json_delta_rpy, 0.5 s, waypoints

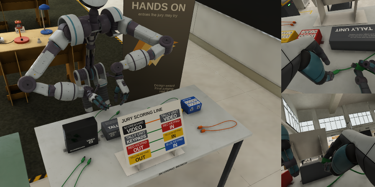R 485 -193 95, 89 30 -33, 45 -62 64, 8, tips 21 42 153, 30 72 155, 5 70 155. L 498 -87 104, -4 -30 -95, -95 -28 13, 11, tips 21 -35 153, 23 -81 155, 9 -52 90. Base. Camera 1719 -979 1268, -60 55 -58, 64 77 6

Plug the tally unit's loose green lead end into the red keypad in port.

{"right": {"position": {"x": 0.1, "y": 0.6, "z": 0.2}, "rotation": {"roll": -0.1, "pitch": 0.0, "yaw": -0.1}, "grip": 0.00, "thumb": {"thumb_x": 2.5, "thumb_y": 24.3, "thumb_z": -8.3}, "index": {"index_x": -0.9, "index_y": -18.0, "index_z": -6.5}, "middle": {"middle_x": 0.8, "middle_y": -8.2, "middle_z": -3.8}}, "left": {"position": {"x": -7.0, "y": 32.6, "z": -56.4}, "rotation": {"roll": -10.6, "pitch": -13.8, "yaw": 7.4}, "thumb": {"thumb_x": -0.1, "thumb_y": -0.2, "thumb_z": 0.0}, "index": {"index_x": -0.1, "index_y": 0.1, "index_z": -0.1}, "middle": {"middle_x": 0.0, "middle_y": -2.1, "middle_z": 3.5}}, "base": {"forward": 0.1, "left": 0.1, "turn_left": 0.0}}
